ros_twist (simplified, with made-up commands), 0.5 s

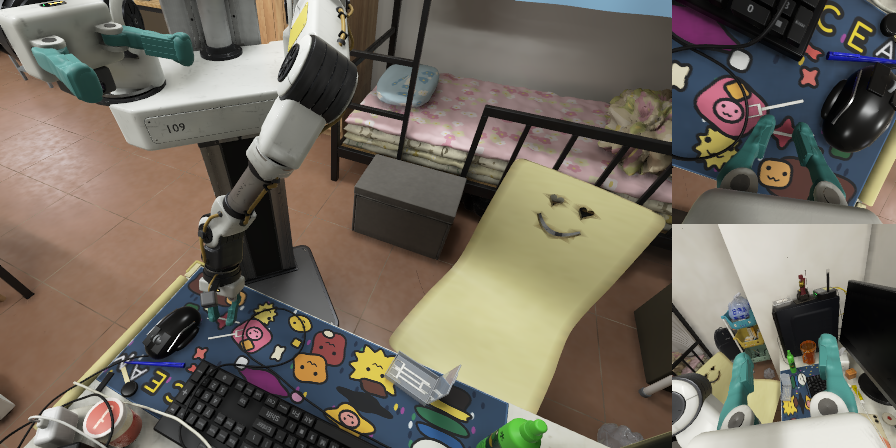R 445 -85 555, 73 67 -7, 68 -73 4, 72. L 356 -127 35, 36 -24 -90, -56 -83 0, 20. Camera 746 -33 655, -65 25 -72, 34 94 2

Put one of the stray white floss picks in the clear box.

right_twist: {linear: {x: -0.001, y: 0.000, z: 0.000}, angular: {x: 0.00, y: 0.00, z: 0.00}}
right_gripper: {position: 0.072}
left_twist: {linear: {x: 0.006, y: -0.005, z: -0.032}, angular: {x: 0.00, y: 0.02, z: 0.02}}
left_gripper: {position: 0.020}
